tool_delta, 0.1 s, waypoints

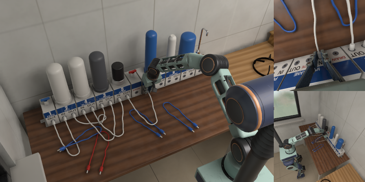R 55 1245 1149, -12 95 29, -91 1 -41, 14. Base. Camera 1298, -1 74 68, 100 1 0

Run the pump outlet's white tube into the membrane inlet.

R498500500500499500522 B500501500
